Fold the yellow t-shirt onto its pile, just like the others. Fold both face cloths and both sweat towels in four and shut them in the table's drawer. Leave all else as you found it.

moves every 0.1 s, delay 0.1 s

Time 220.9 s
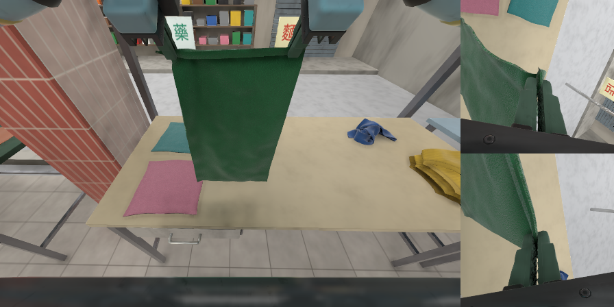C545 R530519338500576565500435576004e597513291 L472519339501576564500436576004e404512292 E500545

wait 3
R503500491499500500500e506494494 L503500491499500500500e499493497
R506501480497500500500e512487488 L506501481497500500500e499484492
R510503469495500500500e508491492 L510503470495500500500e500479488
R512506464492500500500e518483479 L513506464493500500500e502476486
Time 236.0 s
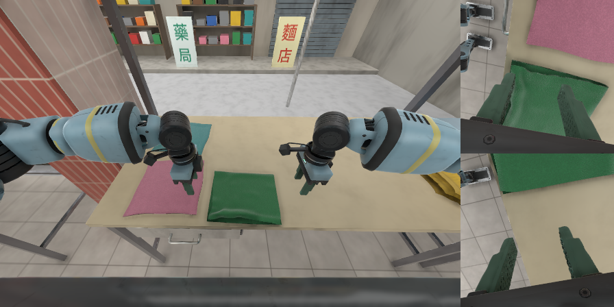C545 R557609321500600499501501600049e622546280 L469609323501600499502501600050e397545296 E500545

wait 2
L501501499
hold
L500501500
hold
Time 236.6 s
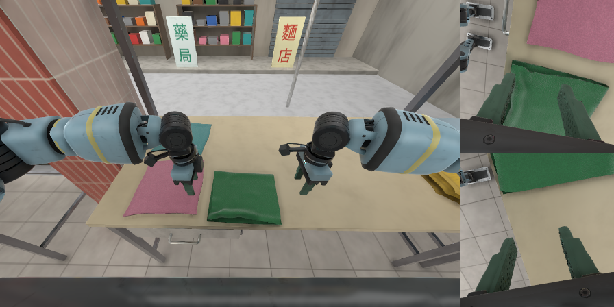C545 R557609321500600500501500600049e622546281 L469610323501600500502500600050e397545297 E500545

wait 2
R501500500
B501498500
B501496500
B502494500
B502492500
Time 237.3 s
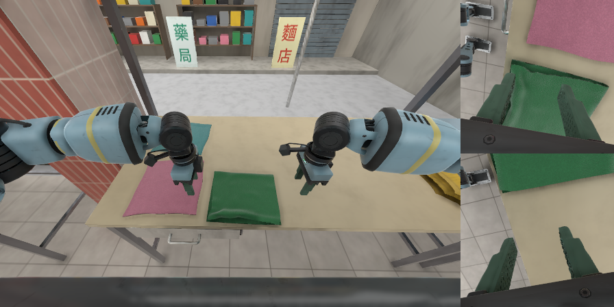C545 R557609321500600500501500600049e623546280 L470610323501600500502500600050e397545297 E500545

R500500500 B502490500
B503489500
B503488500
B504486500
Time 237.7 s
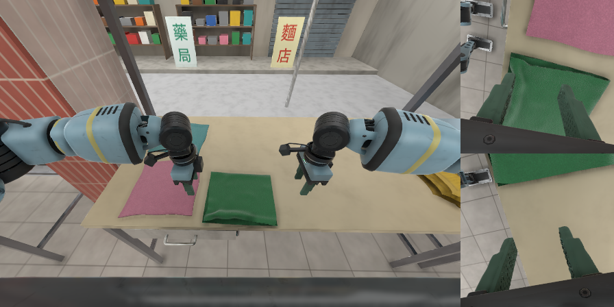C545 R557609321500600500501500600049e622546281 L469610323501600500502500600050e397545297 E500545

B504484500
B505483500
B505482499
B505480499
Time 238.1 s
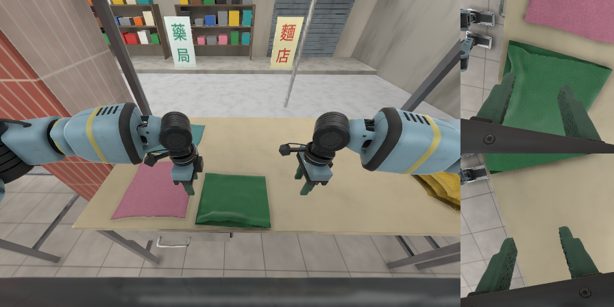C545 R557609321500600500501500600049e622546281 L469610323501600500502500600050e397545297 E500545

B506478500
B506477500
B506476500
B507475500
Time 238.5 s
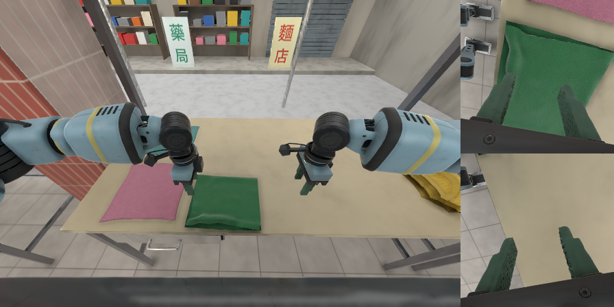C545 R557609321500600500501500600049e622546281 L469610323501600500502500600050e397545297 E500545

B508473500
B508471500
B508470500
B508470499
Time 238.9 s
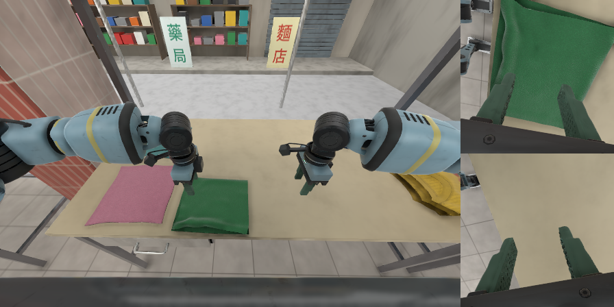C545 R557609321500600500501500600049e624546281 L470610323501600500502500600050e399545297 E500545

B508469499
B508467500
B509466500
B509465500
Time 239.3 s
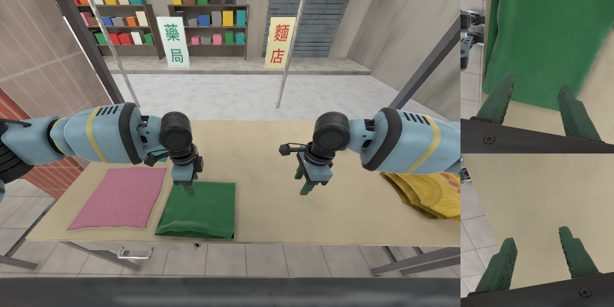C545 R557609321500600500501500600049e625546281 L470610323501600500502500600050e399545297 E500545

B510465499
B510464500
B510463500
B510462500
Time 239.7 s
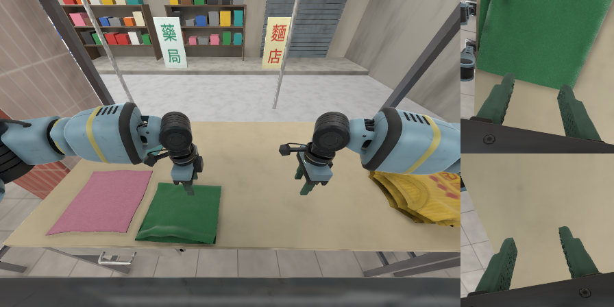C545 R557609321500600500501500600049e622546280 L469610323501600500502500600050e397545297 E500545

B510461499
B510461499
B510461500
B511461500
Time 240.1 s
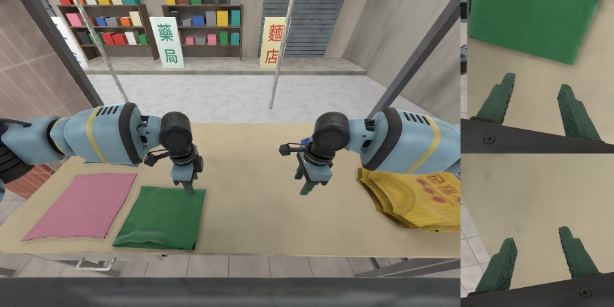C545 R557609321500600500501500600049e622546280 L469610323501600500502500600050e397545297 E500545

B511460500
B511459499
B511459499
B511459500
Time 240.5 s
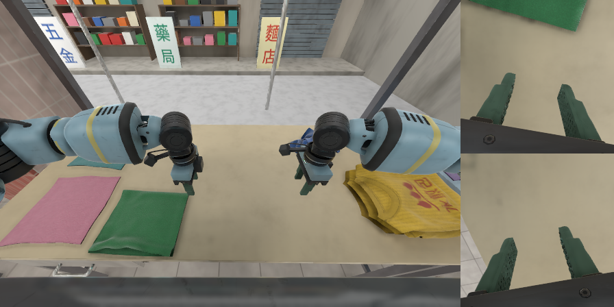C545 R557609321500600500501500600049e625546281 L469610323501600500502500600050e400545297 E500545

B511459500
B511460500
B511460499
B510459499
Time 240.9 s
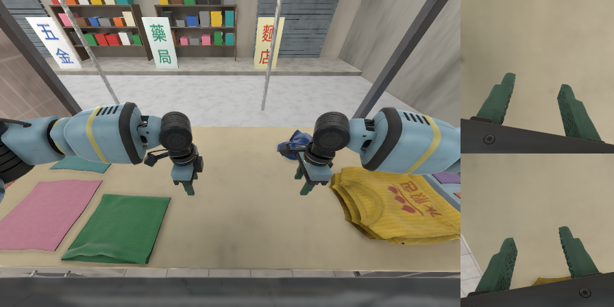C545 R557609321500600500501500600049e625546281 L469610323501600500502500600050e399545297 E500545

B510459500
B511460500
B511461500
B511461499
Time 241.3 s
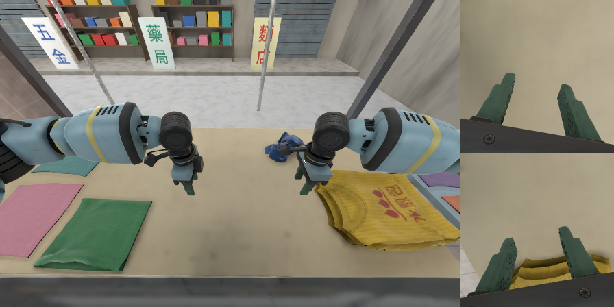C545 R557609321500600500501500600049e622546281 L469610323501600500502500600050e397545297 E500545

B510461499
B510461500
B510462500
B510463500
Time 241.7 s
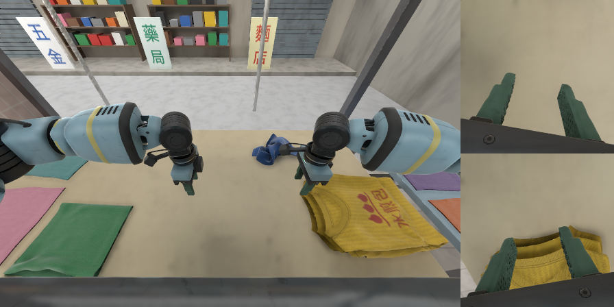C545 R557609321500600500501500600049e622546281 L469610323501600500502500600050e397545297 E500545

B510464500
B509465500
B509466499
B509467499
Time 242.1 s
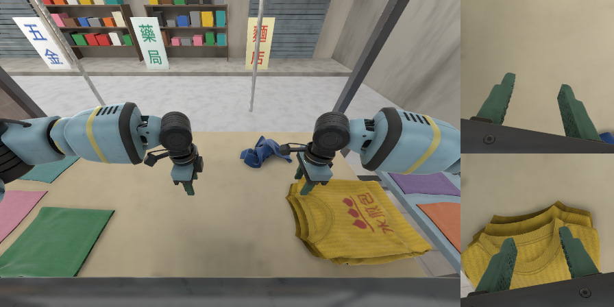C545 R557609321500600500501500600049e622546280 L469610323501600500502500600050e397545296 E500545

B509467500
B508468500
B508469500
B508471500
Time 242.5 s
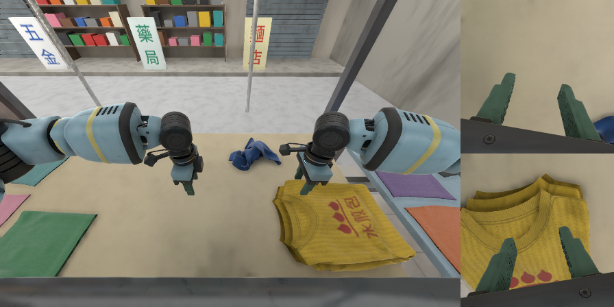C545 R557610321500600499501501600049e624546281 L469610323501600500502500600050e399545297 E500545

B508472500
B507473499
B507475499
B506476500
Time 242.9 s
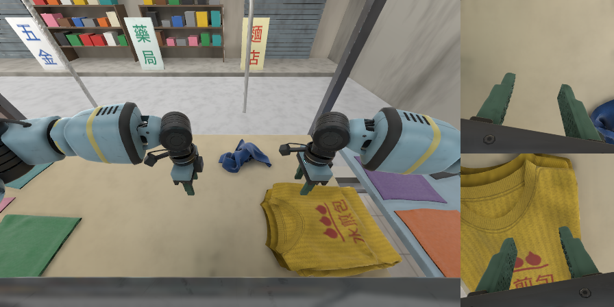C545 R557610321500600499501501600049e624546281 L469610323501600499502500600050e398545297 E500545

B506477500
B506478500
B506480500
B505482500
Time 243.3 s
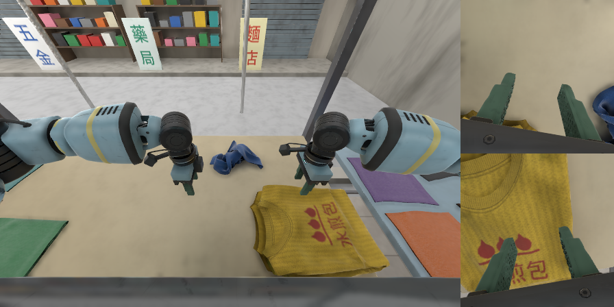C545 R557609321500600500501500600049e622546281 L469610323501600500502500600050e397545297 E500545

B504483500
B504485500
B504486500
B503488499
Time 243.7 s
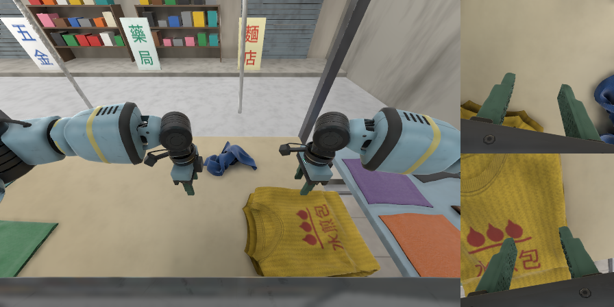C545 R557609321500600500501500600049e623546281 L469610323501600500502500600050e398545297 E500545

B503489499
B502491500
B502493500
B501495500
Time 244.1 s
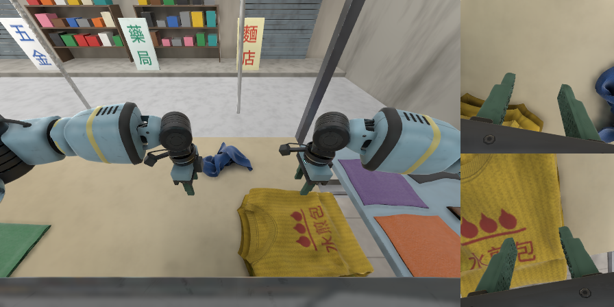C545 R557609321500600500501500600049e622546280 L469610323501600500502500600050e397545296 E500545

B501496500
hold
hold
hold
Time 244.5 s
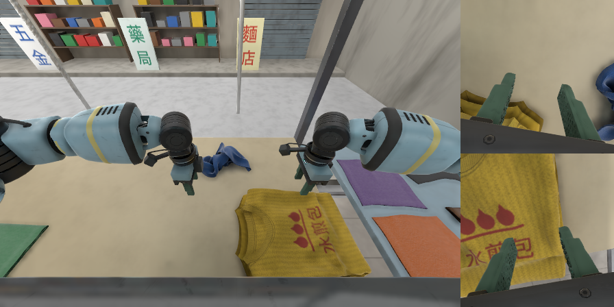C545 R557609321500600500501500600049e622546280 L469610323501600500502500600050e397545297 E500545

R500497498501500501500 L501498503501503500490
R501493496503500501500 L503496507503506501500
R502490493504501502500 L505494511504510502500
R502488491505501502500 L506492514505513503500
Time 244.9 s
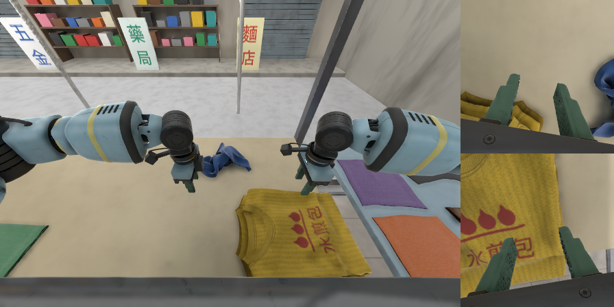C545 R557607320499600502501498600049e625545278 L470609325500600502508498600040e399544297 E500545

R501486491506500503500 L506491516506514502500
R501485491506500503500 L506491516506514502500
R501485491506500503500 L506492516505514503500
R502486491506500503500 L506492516505514503500
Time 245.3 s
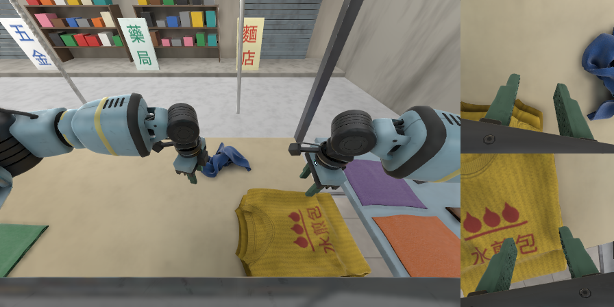C545 R558601316495599511502489599049e630544272 L473605332498599511530491595040e403542299 E500545

R502486491505501503500 L506492516506514502500
R501486491505501502500 L507491516506513502500
R501485491506500502500 L507491516506513502500
R502485491506500503500 L507491515506514502500e507492502
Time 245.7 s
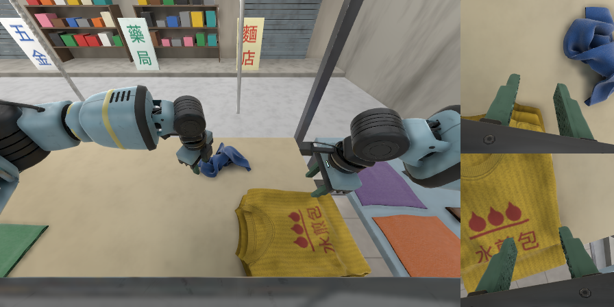C545 R558595312491598520504480598049e634542266 L476601339497598519549485586040e406540301 E500545

R502486491505501503500 L507491515506514502500e507492502
R502486491505501503500 L507491516506514503500e506494502
R501485491506500503500 L507492516505514502500e506495502
R501486491506500503500 L507491515505513502500
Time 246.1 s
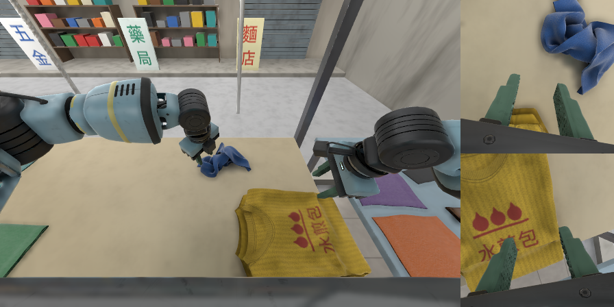C545 R559588308487595529506472596049e637541259 L479597345498596528567480572040e409536301 E500545

R501488492504500502500 L505492513505511502500
R501492494503500501500 L504496509503508501500
L502498505502504500500
R500499500 L500499501501501500500
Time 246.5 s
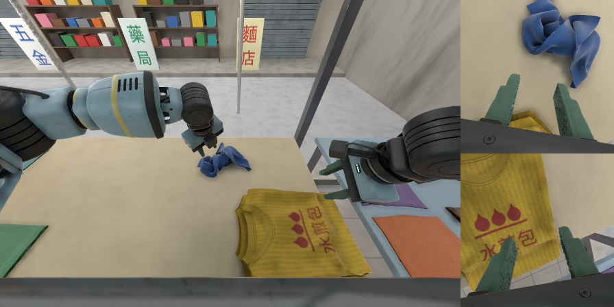C545 R559584305484593534506466594049e639541256 L481594350500594533577478561040e410536302 E500545

hold
L500500500
R500501500 L500501500
R500507500499500500500e500511503 L500509500499500500500e499519503
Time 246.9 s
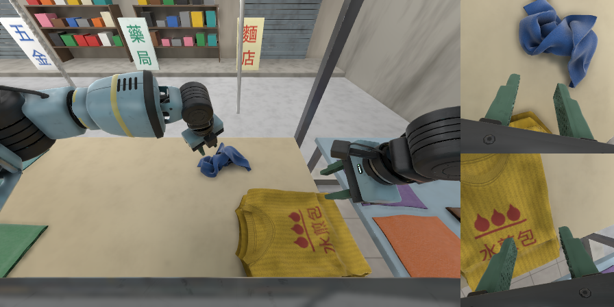C545 R559584305484593534506466594049e639541255 L481594350500594534577478560040e410535301 E500545

R500518500498500500500e500528507 L500519500e497540507
R500534501496500500500e500537509 L499527500498500500500e496552509
R500545501494500500500e500536509 L499527500e497551508
R500541499494500500500e500530508 L499521501e498542507
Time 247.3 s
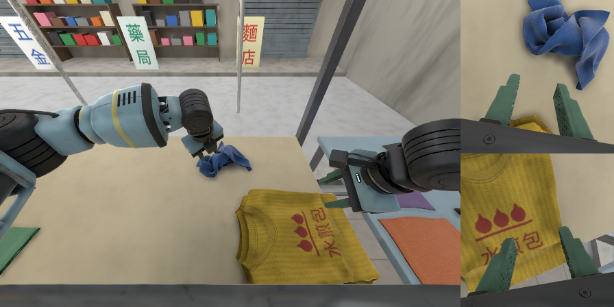C545 R559589300484594530506471595049e639544253 L481597346501595532577479560040e409544299 E500545

R500536498495500500500e500528507 L500518500e499537506
R500532499496501500500e500526505 L500515500501500500500e500533506
R501531499496501500500e500525505 L500515500e500532505
R500531499496500500500e500526505 L500516501501500500500e501534505
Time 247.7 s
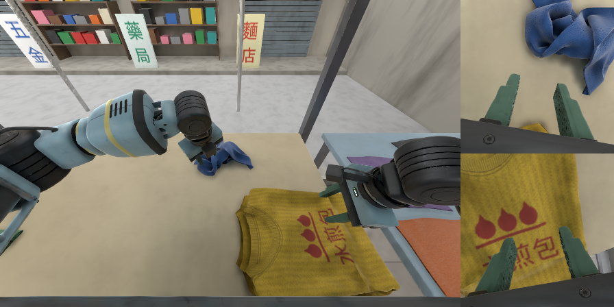C545 R559594294484596523507478597049e639547251 L481595340501595532577479560040e408551296 E500545

R500528498497500500500e500526504 L500515501e502535504
R500520498498500500500e500522504 L500510500501500500500e503532504
R500509499 L500502500e503520502
Le503507501
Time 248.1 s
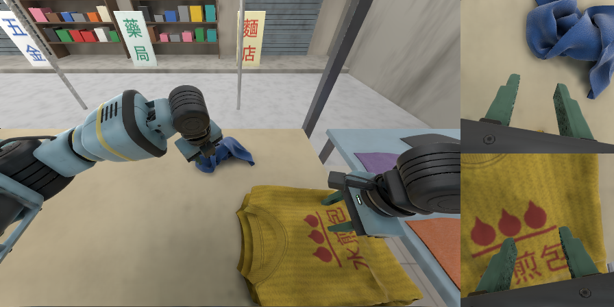C545 R559595290484597518507483598049e639547249 L481590336501594534577478560040e409555294 E500545

hold
hold
hold
L501501507501502502500
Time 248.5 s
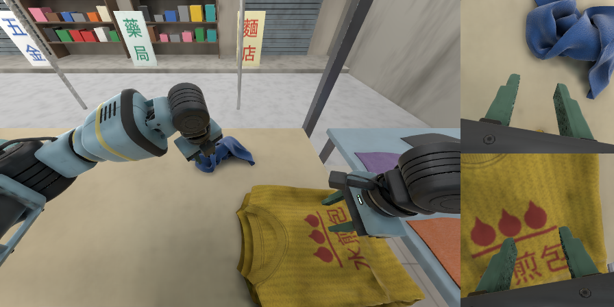C545 R559595290484597518507482598049e639548249 L481590337501594534577478560040e409557295 E500545

L502502514503506503500
L505502522504510505500
L506503528505512506500
L506503530506513507500
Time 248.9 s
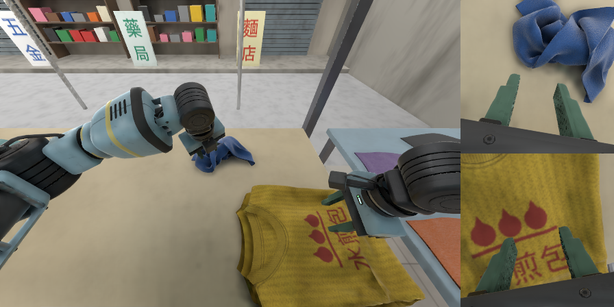C545 R559595290484597518507482598049e639548249 L483590346499592539586481548040e413555296 E500545

L506503530506514507500
L507503531506514506500
L507503531506514506500
L506503531506514507500
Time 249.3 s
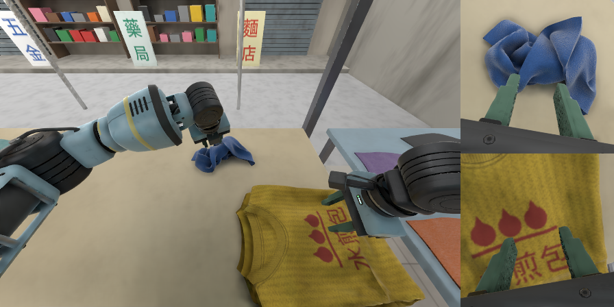C545 R559595290484597518507482598049e639548249 L485591357498589546594486530040e417554297 E500545

L507503531506513507500
L507503531506513506500
L507502529506514506500
L505502524505511505500
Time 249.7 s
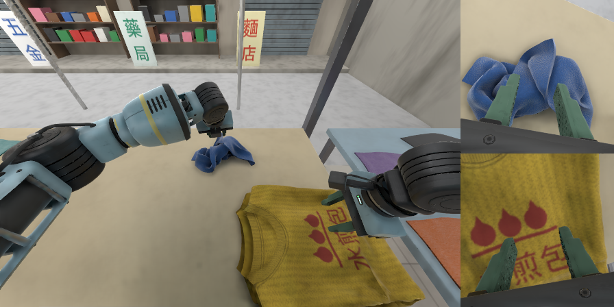C545 R559595290484597518507482598049e639548249 L488592371499584554599495509040e424553299 E500545

L504502517504508504500
L502501509
hold
L500500500
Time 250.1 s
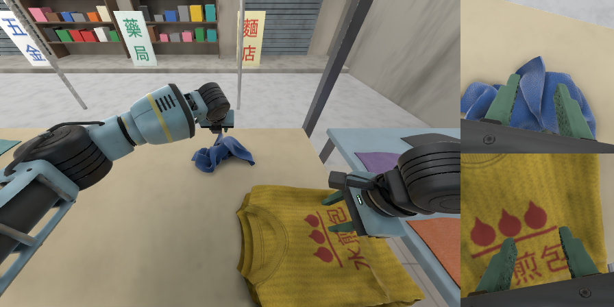C545 R559595290484597518507482598049e639548249 L489593377500582557600500499040e427552299 E500545

hold
L500501500500500500490
L501505502
L502509505
L503514508
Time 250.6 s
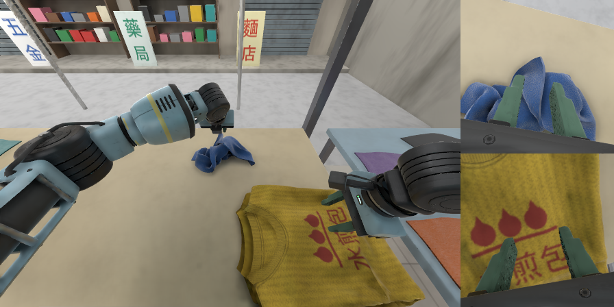C545 R559595290484597518507482598049e639548249 L489593378500582557600500499030e428553299 E500545

L503517510
L502519511
L501520510
L500521509
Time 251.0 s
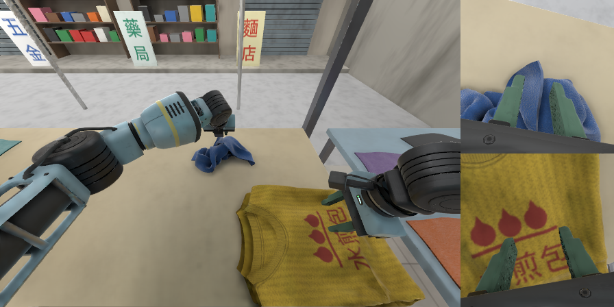C545 R559595290484597518507482598049e639548249 L490600382500582557600500499030e432556299 E500545

L500520508
L500517506
L499511504
L500505502
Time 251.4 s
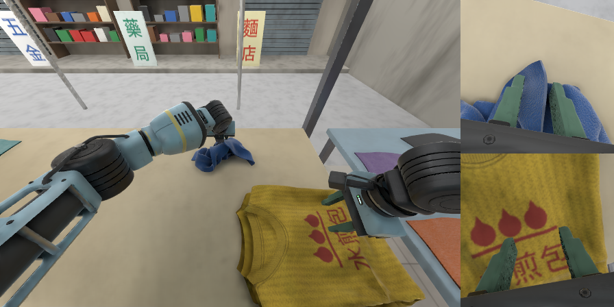C545 R559595290484597518507482598049e639548249 L490609385500582557600500499030e436560299 E500545

L500502501
hold
hold
hold
